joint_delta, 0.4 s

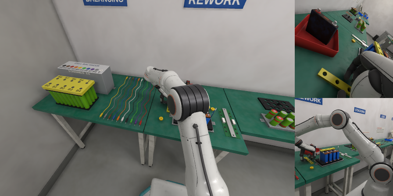R joints -26 40 73 -67 106 92, 660 148 1, 0 -3 -100, -3 -100 3, 19, tips 24 38 155, 24 95 157, 9 62 105, -14 57 94, -30 55 85. Torso joints 353. Base. Camera 23 176 626, 72 16 -67, 22 -98 0

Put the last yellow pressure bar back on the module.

R500505502504492508499t500500500i500500500m500500500r500500500l500500500
